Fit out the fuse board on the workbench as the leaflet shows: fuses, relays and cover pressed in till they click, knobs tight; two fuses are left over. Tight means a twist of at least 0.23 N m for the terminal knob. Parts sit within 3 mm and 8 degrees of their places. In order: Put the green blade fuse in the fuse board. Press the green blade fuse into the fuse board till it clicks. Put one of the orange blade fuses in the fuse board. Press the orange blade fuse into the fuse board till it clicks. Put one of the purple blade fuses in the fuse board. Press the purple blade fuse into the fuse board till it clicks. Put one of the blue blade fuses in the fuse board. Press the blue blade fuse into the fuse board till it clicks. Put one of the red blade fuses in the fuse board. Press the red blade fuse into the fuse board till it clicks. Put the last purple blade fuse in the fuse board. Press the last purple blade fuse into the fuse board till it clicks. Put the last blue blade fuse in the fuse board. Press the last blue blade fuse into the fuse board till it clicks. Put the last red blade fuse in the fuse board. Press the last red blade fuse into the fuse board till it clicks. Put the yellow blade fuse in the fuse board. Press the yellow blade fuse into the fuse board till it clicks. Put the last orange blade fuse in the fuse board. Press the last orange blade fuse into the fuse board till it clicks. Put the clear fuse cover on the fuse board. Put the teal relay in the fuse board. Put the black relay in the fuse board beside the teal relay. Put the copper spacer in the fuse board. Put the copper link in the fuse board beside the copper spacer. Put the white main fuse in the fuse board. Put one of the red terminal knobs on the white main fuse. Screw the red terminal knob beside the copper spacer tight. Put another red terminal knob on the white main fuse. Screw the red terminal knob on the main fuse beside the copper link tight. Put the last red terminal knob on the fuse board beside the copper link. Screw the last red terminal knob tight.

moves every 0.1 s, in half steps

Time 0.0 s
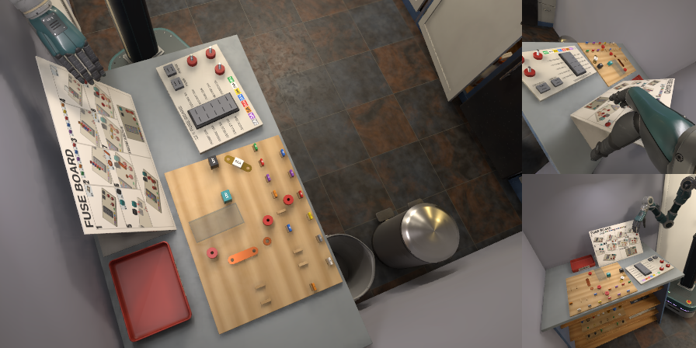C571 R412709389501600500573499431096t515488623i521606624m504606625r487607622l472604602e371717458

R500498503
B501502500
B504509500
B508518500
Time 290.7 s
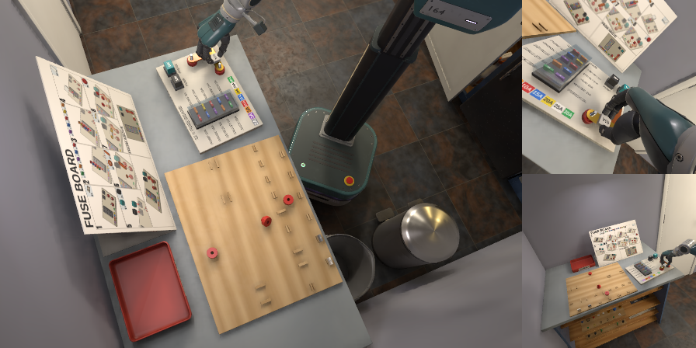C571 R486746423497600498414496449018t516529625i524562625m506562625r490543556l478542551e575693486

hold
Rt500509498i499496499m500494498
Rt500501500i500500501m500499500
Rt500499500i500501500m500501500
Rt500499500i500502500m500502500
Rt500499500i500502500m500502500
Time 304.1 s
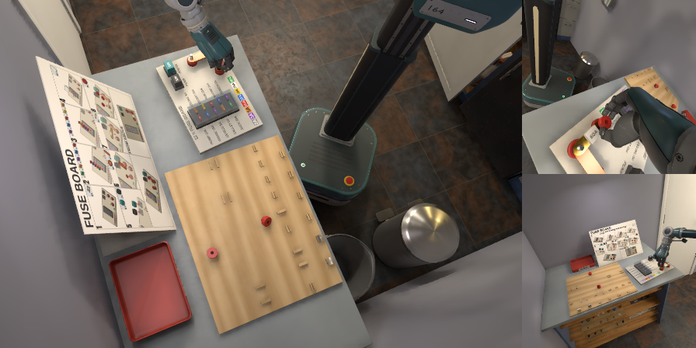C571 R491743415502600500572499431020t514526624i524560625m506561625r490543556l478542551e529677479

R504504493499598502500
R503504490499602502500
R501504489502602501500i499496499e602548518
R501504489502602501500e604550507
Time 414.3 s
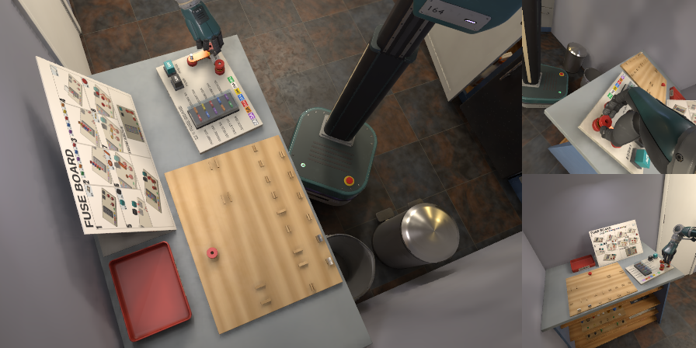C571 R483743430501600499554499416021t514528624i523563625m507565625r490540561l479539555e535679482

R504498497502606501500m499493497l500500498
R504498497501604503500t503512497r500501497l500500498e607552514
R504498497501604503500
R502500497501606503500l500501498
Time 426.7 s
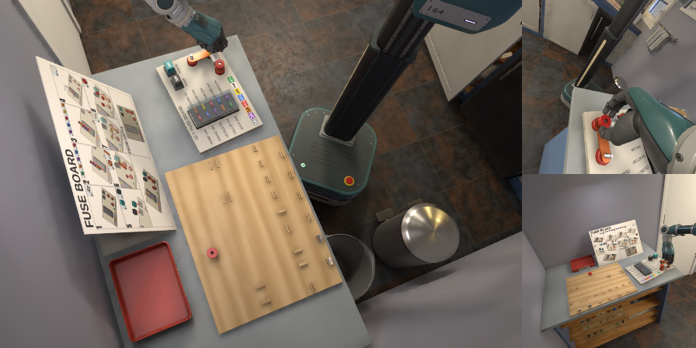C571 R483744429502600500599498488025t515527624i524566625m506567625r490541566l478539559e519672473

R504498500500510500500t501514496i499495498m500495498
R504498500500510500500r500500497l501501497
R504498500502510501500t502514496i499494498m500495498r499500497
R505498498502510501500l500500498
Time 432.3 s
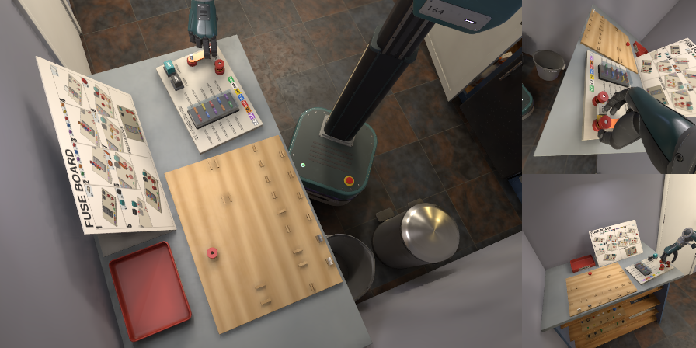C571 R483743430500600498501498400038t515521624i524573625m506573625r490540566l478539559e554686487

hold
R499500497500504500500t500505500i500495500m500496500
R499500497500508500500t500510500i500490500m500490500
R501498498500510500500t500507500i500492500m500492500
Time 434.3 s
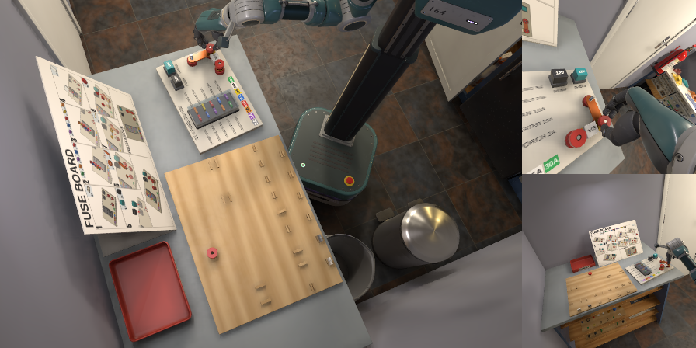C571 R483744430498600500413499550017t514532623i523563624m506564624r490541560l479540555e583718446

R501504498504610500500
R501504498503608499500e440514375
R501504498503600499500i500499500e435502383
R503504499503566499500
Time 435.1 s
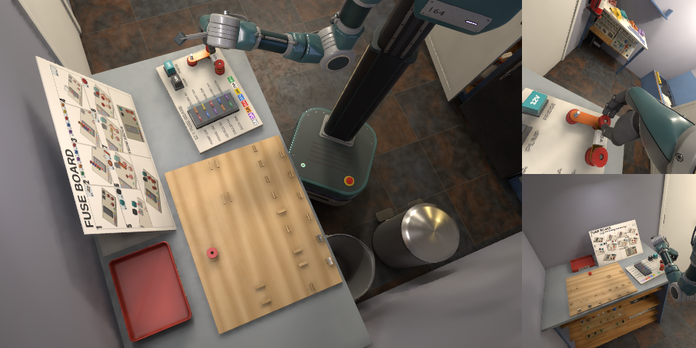C571 R483744430499600502473498596016t513533623i524563625m507565625r490541561l479540555e570722416

R504504497499506497500t502497501i500503500m500502500r500500502l500500502
R504504497499508497500t502492502i500507501m500505501r500501503l500500503
R505504498500500500500t502490502i500507501m500505501r499501503
R504504500500466500500t501492501i500506501m500504501r500500502l500500502
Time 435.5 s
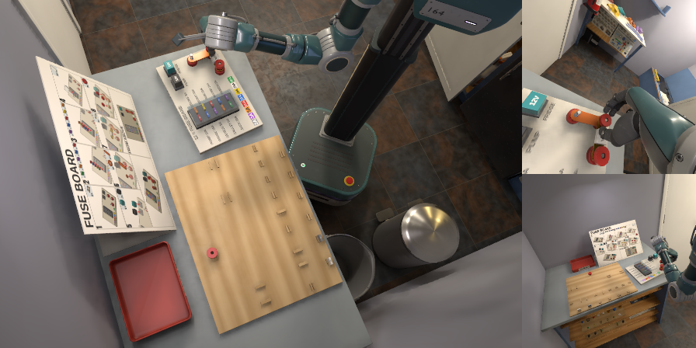C571 R483745430500600502473498596030t515525625i523570625m507570625r490542564l479540558e570722414

R503500502500426500500t500497500
R504498505500408500500i500501500r500499501e550496624
R504498505498406499500r500499501l500499501e543484645
R503500504498404499500i500499500r500499501
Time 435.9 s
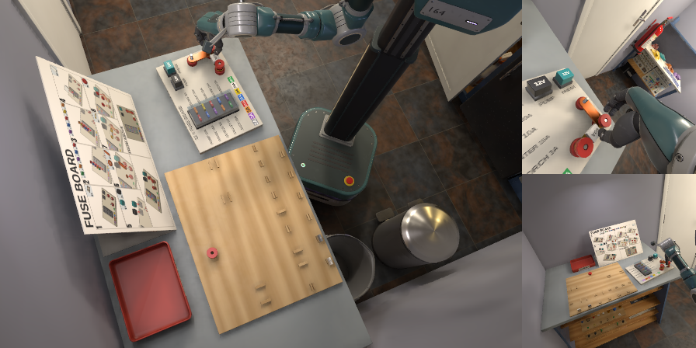C571 R484744430500600502421499561033t515523625i523571626m507571626r490540565l478539559e579721436

R502500501497402501500e530462631
R503498499497402501500r500500501
R502498501497402501500
R500498500497402501500
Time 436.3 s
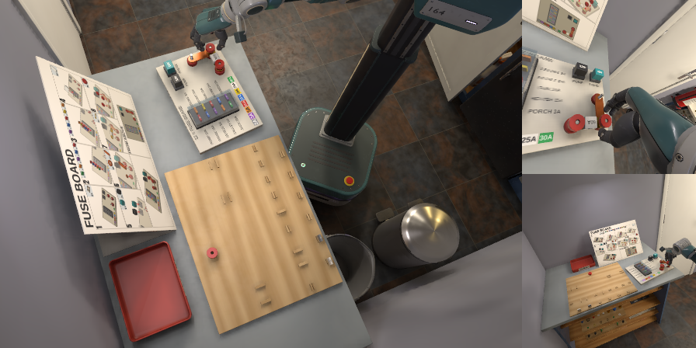C571 R483744430499600501400499495033t515523625i524571626m507571626r490540566l478539559e583711463

R500498500498402499500
R502498501498402499500e447402610
R502498501496406500500
R501500498496438500500e455442548
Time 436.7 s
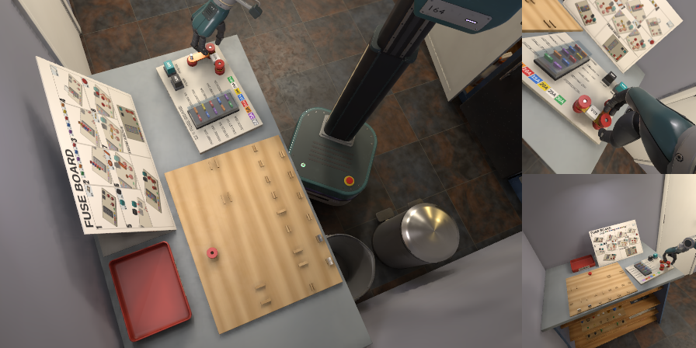C571 R483744430499600500425499434033t515523625i524570626m507571626r490540566l478539559e574692486

R499502497497474501500e482490508
hold
hold
hold
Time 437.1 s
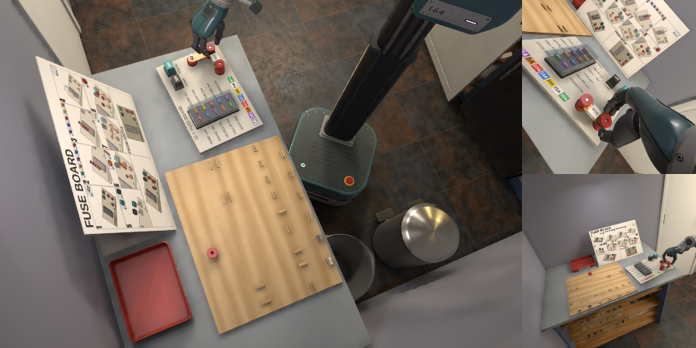C571 R483744430499600499429498430033t515523625i524570626m507571626r490540566l478539559e572690488

hold
hold
Rt500502500i500497500m500497500
Rt500508500i500492500m500492500
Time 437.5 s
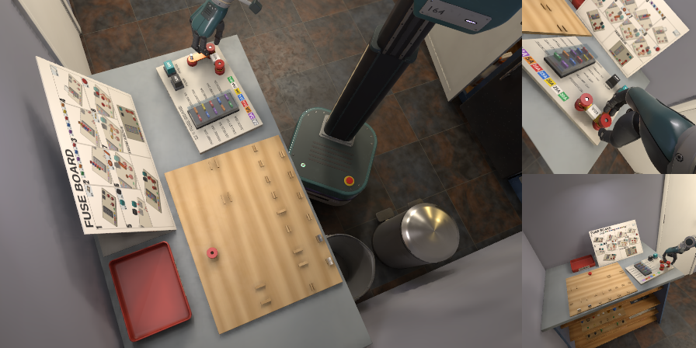C571 R483744430499600499428498430030t515524625i524569626m507569626r490540566l478539559e572690488

R501500498t500509500i500491500m500491500
Rt501510498i500495499m500495498r500500499l501500499
Rt502524492i498489496m499490495r500500497l501501498
Rt504537482i497482492m499483491l501500497
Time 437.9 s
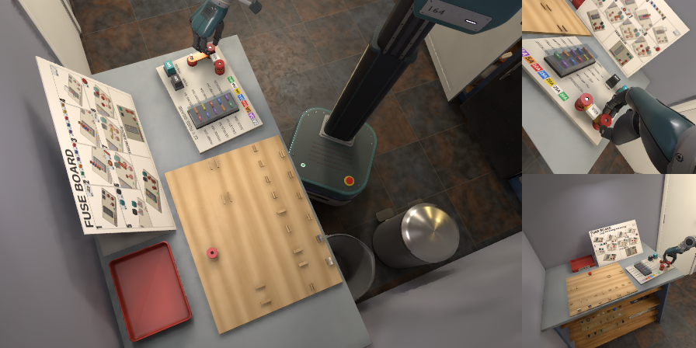C571 R483744430499600499429498430020t515530624i524565626m506565625r490540564l479539558e572690488

Rt505540480i497479492m499481491r500500497l501500497
Rt506540480i497477491m499480490r500500497
Rr500500497l500500498
Rt506538481i495479492m498480491r500500497l500500498
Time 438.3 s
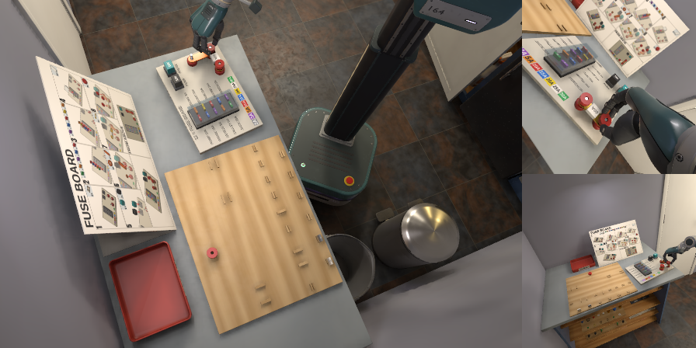C571 R483744431499600499428498430019t515531624i526564625m507564625r490540561l479539555e572690488

Rm498481491r500500497l500500498
Rt506540480i495478492m499480491l500501498
Ri497477491m500481491r500501498l500501498
hold
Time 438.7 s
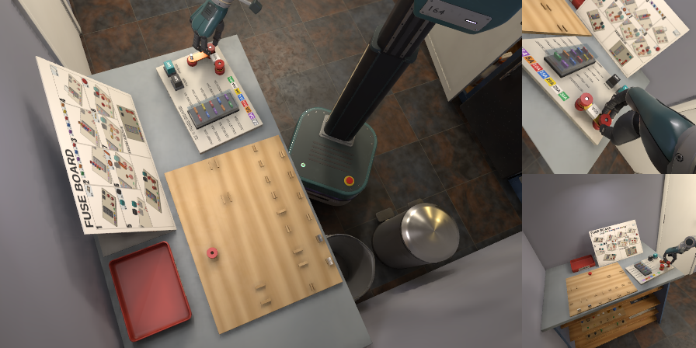C571 R483744430499600498428498430018t516530624i525563625m505563625r491541558l479540552e572690488

hold
R502500497500522500500t504539480i495479491r499501499l500501499
R503502495502548501500t503538481m501484492e534548459
R503502495502562501500
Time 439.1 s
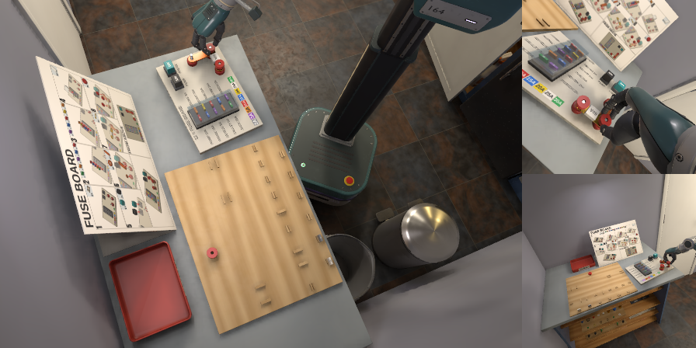C571 R483744430498600499415498447018t513531624i527563625m505564625r490542557l478541551e576695484

R502502497501566498500t506537482i494481492r500501499l500501499
R499502497501568498500
R499502497502568501500
R501502498502568501500t511538482i496480492r500501499
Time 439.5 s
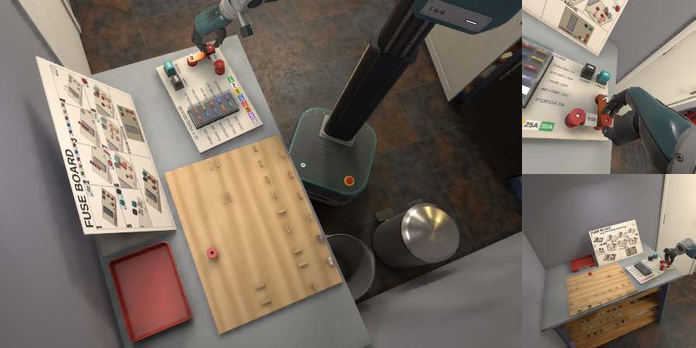C571 R483745430498600499400498492018t509531624i524563625m507564625r490542556l478542551e583708468

R501502498503566499500t513539481m499481492
R501502498503546499500
hold
Rt515538482m498481491
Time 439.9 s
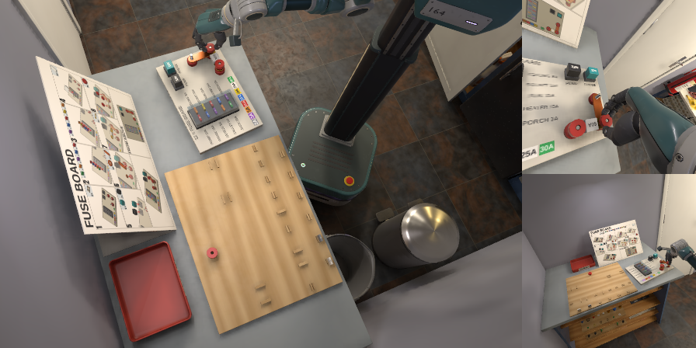C571 R483745430498600500402498518018t509531624i525561625m508565625r490543556l478542550e585715455

hold
Rt514532486i496485494m498484493
R501502498500504500500t506514496i498494498m499493498
R501502498500506500500t499500500i500501500m500501500
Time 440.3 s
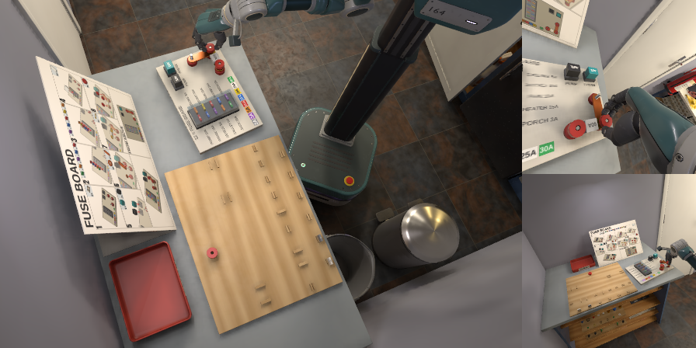C571 R483745430498600500402498519019t510529624i525562625m508565625r490543556l478542550e585715455

R502500501501508498500t499499500
R502498501t500499500i500502500m500502500
R503496499500476500500t500499500i500502500m500502500
R503498499500436500500t501496500i500504500m500504500r500500501
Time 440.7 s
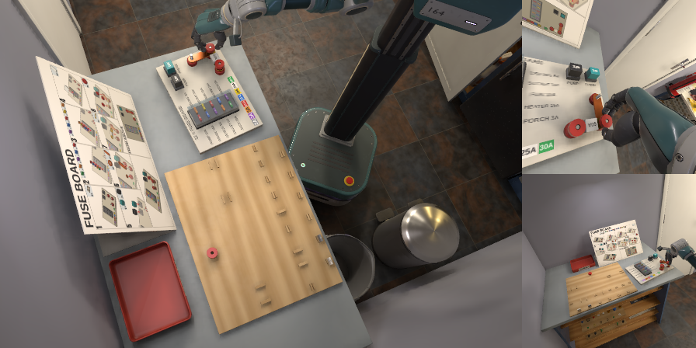C571 R483745430499600501400499509025t509527624i526565625m508568626r490543556l478542550e584715456

R502498501498412499500t504493500i499506500m499506500r500499502l500499501
R501498503498406499500t504495500m499504500r500498506l501498505
R502498501497406501500t504498500i499503500m499500500r500499504l501497505
R503500499496408500500t502501500i499501500r500499506l501499506e437404593
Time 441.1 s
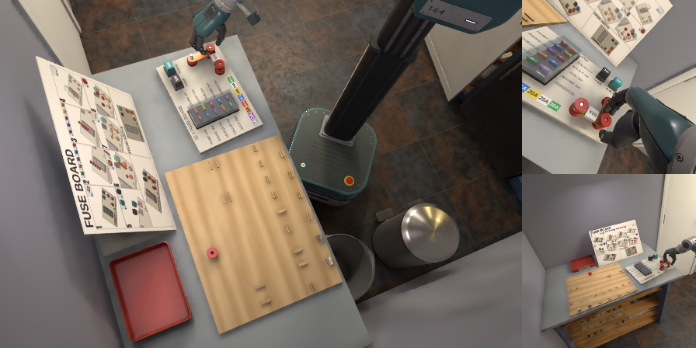C571 R483744430499600500416499445034t514522624i525570625m507572626r490541561l479539555e577698481

R501498498496436500500t502501500r500499505
Rr500499504l500500503
Rl500500502
Rr500500501
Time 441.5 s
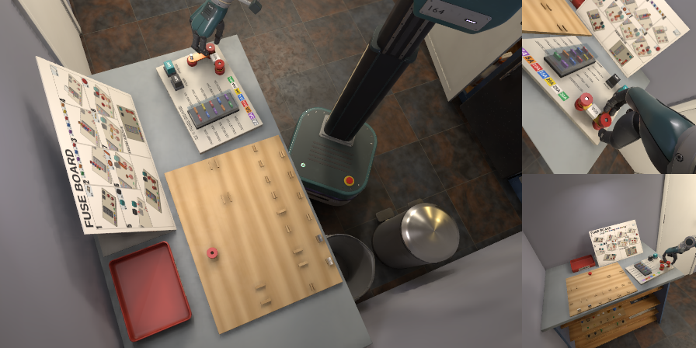C571 R483744430499600499429498430033t515522624i524570625m507571626r490540565l479539559e572690488

hold
hold
Rt500501500m499498499
R503498495502498501500t500506500i500494500m499492499
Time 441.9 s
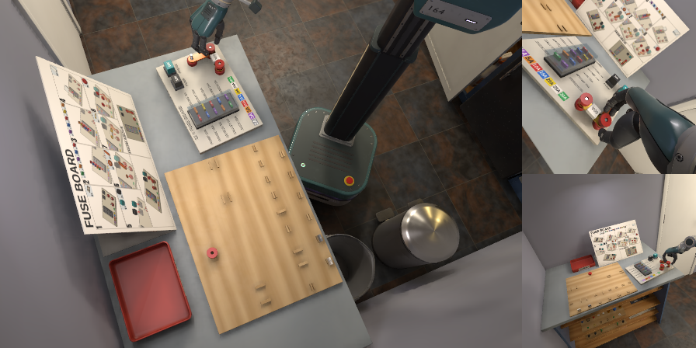C571 R483744430499600498428498430032t515523624i524570625m506569625r490540566l479539559e572690488

R503498495t500511500i500489500m500489500
Rt500511500i500490500m500494500
Rt500499500i499500500m500499500
Rt502515495i498495497m499493496r500500499l500500499
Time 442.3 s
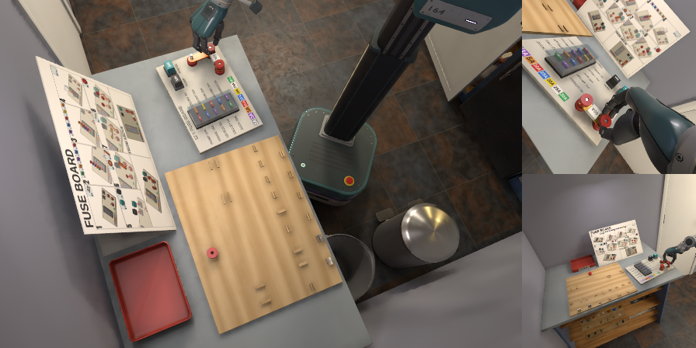C571 R483744430499600499429498430023t515527625i524565626m506565626r490540566l479539559e572690488

Rt504531487i497486494m499485492r500500497l500500497
Rt505540480i497480492m499480489l501500497
Rm499480490r500500497
R501498498500506500500i497480492m499479490r500500497l501501498
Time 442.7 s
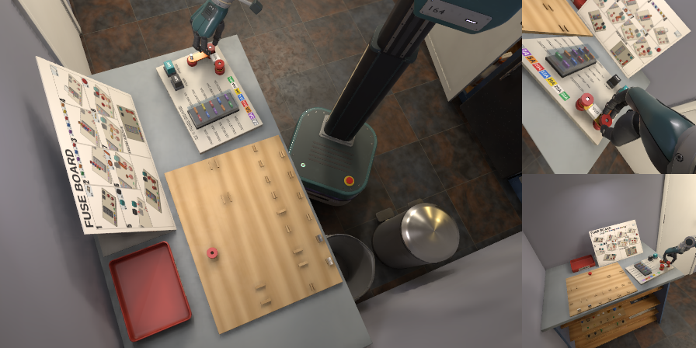C571 R483744430499600499429498430018t514531623i524564625m504564625r490540562l479539556e572690488

R499500497500528500500l501500498
R500502496500552500500i496479492r500500497l500500498
R500502496502564501500t507538481m504483492l500500498
R499502497502568501500r500501497l500500498
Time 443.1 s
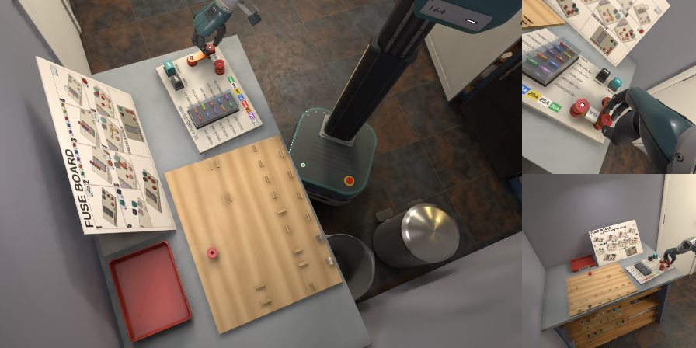C571 R483744430498600499409498459017t511531623i523564625m502561624r490540559l479540553e578698481

R499502497502568501500
R500502496503568499500l500501498
R502502497501568498500t513538481m502481490r499501498
R500502500500564500500
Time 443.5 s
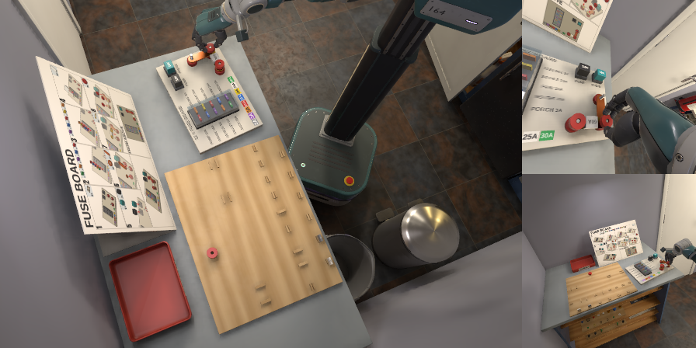C571 R483745430498600499400498505017t506531623i523562625m506564625r490541557l479541551e584711464

R502502501502542501500
R503502499503518499500t518538481r500502499l500501500
hold
hold
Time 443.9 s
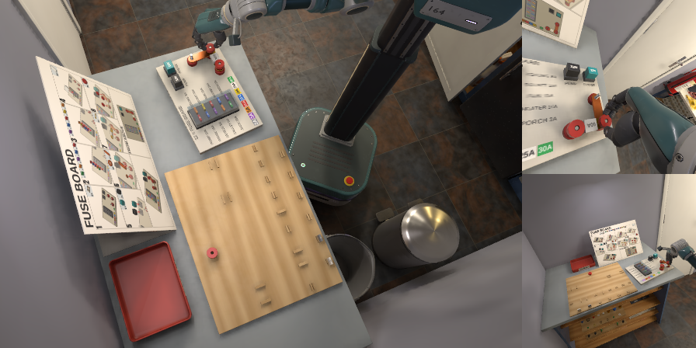C571 R483745431498600500402498518017t507531623i523563625m508563625r490543556l478542551e585715456

R505502496500504500500t514529489i498485495m498484493
R503502495500506500500t504511497i499494498m499495498
R503500495501506498500t498499500i500499500m500501501r500499500
R503498495499500497500t499499500i500501500m500502501
